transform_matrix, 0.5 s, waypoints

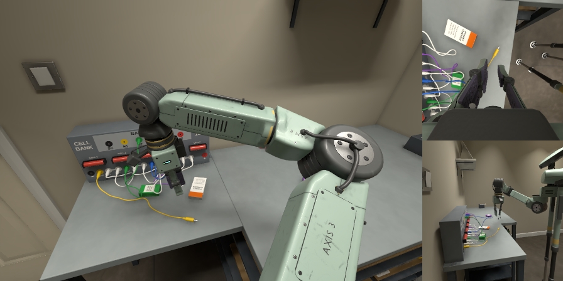R 554 208 154, 9 -12 -99, -83 -56 -1, 21. Base. Camera 242 24 518, 82 23 -53, 27 -96 0
matrix: 0.550 -0.831 0.086 0.554 -0.823 -0.557 -0.116 0.208 0.145 -0.007 -0.989 0.154; gripper: 0.021
base: 0.000 0.000 0.000

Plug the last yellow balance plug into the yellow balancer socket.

matrix: 0.304 -0.953 0.024 0.556 -0.949 -0.304 -0.086 0.200 0.089 0.003 -0.996 0.073; gripper: 0.038
